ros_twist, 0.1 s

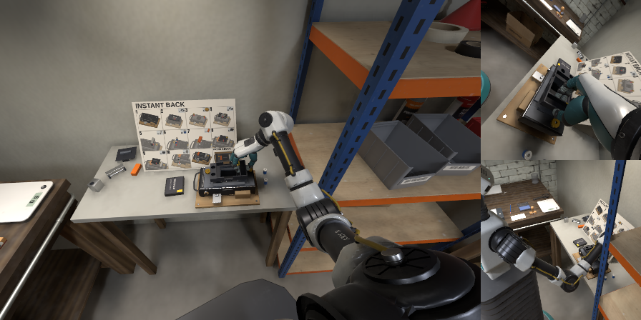R 519 -268 967, 2 8 -100, 37 92 8, 21, tips 14 28 124, 24 64 125, 7 64 125, -10 43 56, -22 42 51. Base. Head -26 46. Camera 66 -40 1537, 63 -30 -72, -44 -90 0

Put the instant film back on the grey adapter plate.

twist: {linear: {x: 0.002, y: 0.002, z: -0.014}, angular: {x: 0.00, y: 0.00, z: 0.00}}
gripper: {position: 0.006}
thumb: {thumb_x: 0.000, thumb_y: 0.000, thumb_z: 0.000}
index: {index_x: 0.000, index_y: 0.000, index_z: 0.000}
middle: {middle_x: 0.000, middle_y: 0.000, middle_z: 0.000}
ring: {ring_x: 0.000, ring_y: 0.000, ring_z: 0.000}
little: {little_x: 0.000, little_y: 0.000, little_z: 0.000}
cmd_vel: {linear: {x: 0.000, y: 0.000}, angular: {z: 0.00}}
head: {pan: 0.00, tilt: 0.00}
